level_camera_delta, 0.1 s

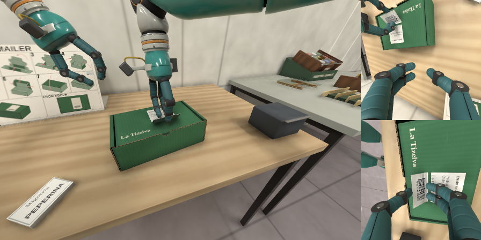R -43 163 286, 7 98 -16, -43 18 88, 26, tips 0 -25 147, 12 18 146, -12 18 147. L -250 86 359, 42 90 12, -86 43 -26, 22, tips 0 20 145, 12 -19 147, -12 -19 146. Base. Head 0 33. Camera 274, 0 55 84, 100 0 0

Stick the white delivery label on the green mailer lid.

R500501500500500500495t500505499i500500500m500500500 L500501500500500500501t500500500i500500500m500500500 B500500500
